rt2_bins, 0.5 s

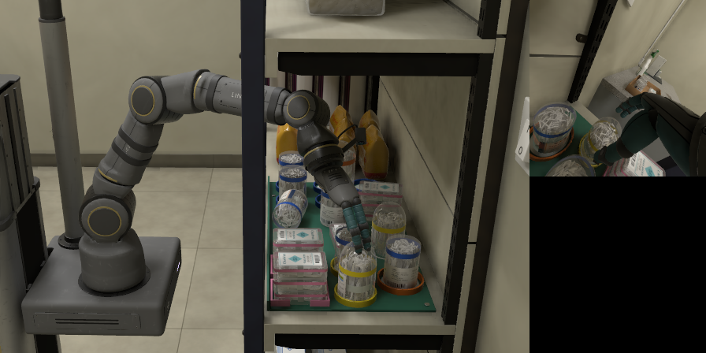R 527 -276 107, 28 -6 -96, 15 -98 11, 69, tips 12 -2 104, 18 80 105, 3 80 105. Base. Camera 399 -1247 631, -2 92 -40, 100 2 0

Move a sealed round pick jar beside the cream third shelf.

0 180 149 122 112 114 150 35 128 128 128 128 128 128 128 128 128 128 128 128
